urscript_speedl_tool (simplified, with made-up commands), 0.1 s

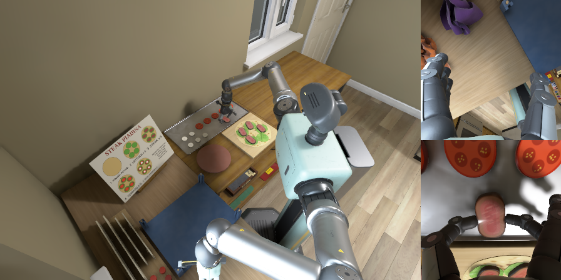R 119 1202 1199, 1 100 1, 66 -2 75, 39, tips 0 -29 129, 23 92 138, 0 28 131, -23 92 138. L 2 921 176, 0 100 0, -3 0 100, 126, tips 0 76 145, 23 -74 147, 0 -74 147, -23 -74 147. Base. Camera 1216, 1 77 64, 100 -1 0

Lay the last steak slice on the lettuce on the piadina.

right: speedl(in_tool([-0.047, 0.008, -0.108, 0.00, -0.01, 0.17]), a=5)
right: rq_move(206)
right: set_thumb([0.000, 0.000, 0.000])
right: set_index([0.000, 0.000, 0.000])
right: set_middle([0.000, 0.000, 0.000])
right: set_ring([0.000, 0.000, 0.000])
left: speedl(in_tool([0.000, 0.000, 0.000, 0.00, 0.00, 0.00]), a=5)
left: rq_move(0)
left: set_thumb([0.000, 0.000, 0.000])
left: set_index([0.000, 0.000, 0.000])
left: set_middle([0.000, 0.000, 0.000])
left: set_ring([0.000, 0.000, 0.000])
set_base([0.000, 0.000, 0.00])
